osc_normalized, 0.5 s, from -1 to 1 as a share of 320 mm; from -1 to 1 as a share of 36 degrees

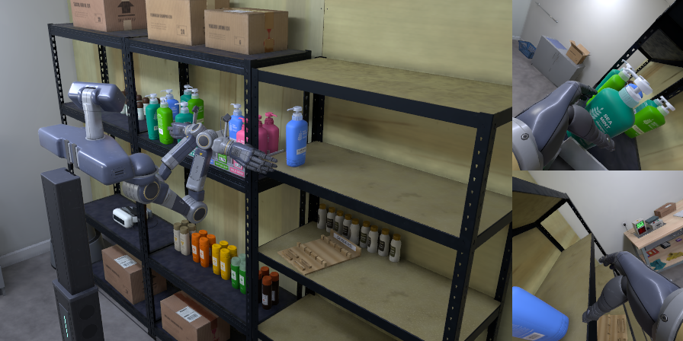R 502 -409 488, 85 -38 -35, -40 -92 3, 96, tips 11 -13 122, 22 112 122, 4 114 125, -14 113 119, -29 106 101. L 611 279 435, 71 67 -22, 69 -73 0, 96, tips 15 12 123, 21 -105 125, 4 -106 125, -13 -107 121, -28 -104 102. Base. Camera -736 -1691 1139, 63 68 -37, 74 -68 0

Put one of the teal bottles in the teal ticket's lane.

[0.000, 0.000, 0.000, 0.000, 0.000, 0.000, -1.00, 0.000, 0.000, 0.000, 0.000, 0.000, 0.000, 0.000, 0.000, 0.000, 0.000, 0.000, 0.000, 0.000, 0.000, 0.000, 0.041, 0.040, -0.001, 0.000, 0.002, 0.015, -1.00, 0.000, 0.000, 0.000, 0.000, 0.000, 0.000, 0.000, 0.000, 0.000, 0.000, 0.000, 0.000, 0.000, 0.000, 0.000, 0.000, 0.000, 0.000]
